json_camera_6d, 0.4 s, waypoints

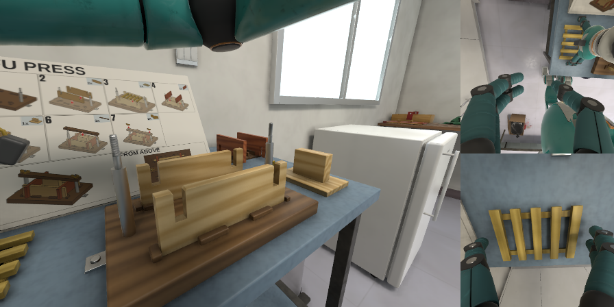R -274 119 167, 1 97 25, 59 20 -78, 126, tips 0 -87 138, 12 86 139, -12 86 140. L -358 -87 -38, 0 97 26, 81 -15 57, 44, tips 0 31 146, 12 -30 147, -12 -30 147. Base. Head -36 15. Camera 180, 0 -97 -26
{"right": {"position": [-0.274, 0.119, 0.167], "rotation": [0.808, -0.156, 0.569, 0.590, 0.198, -0.783], "gripper": 0.126, "thumb": [0.000, -0.087, 0.138], "index": [0.012, 0.086, 0.139], "middle": [-0.012, 0.086, 0.140]}, "left": {"position": [-0.358, -0.087, -0.038], "rotation": [-0.589, -0.208, 0.781, 0.808, -0.153, 0.569], "gripper": 0.044, "thumb": [0.000, 0.031, 0.146], "index": [0.012, -0.030, 0.147], "middle": [-0.012, -0.030, 0.147]}, "base": [0.000, 0.000, 0.000], "head": [-0.629, 0.261]}

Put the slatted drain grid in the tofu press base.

{"right": {"position": [-0.274, 0.128, 0.169], "rotation": [0.803, -0.157, 0.575, 0.596, 0.197, -0.778], "gripper": 0.126, "thumb": [0.000, -0.086, 0.139], "index": [0.012, 0.084, 0.140], "middle": [-0.012, 0.086, 0.140]}, "left": {"position": [-0.357, -0.087, -0.038], "rotation": [-0.589, -0.208, 0.781, 0.808, -0.153, 0.569], "gripper": 0.044, "thumb": [0.000, 0.032, 0.146], "index": [0.012, -0.030, 0.147], "middle": [-0.012, -0.030, 0.147]}, "base": [0.000, 0.000, 0.000], "head": [-0.629, 0.261]}
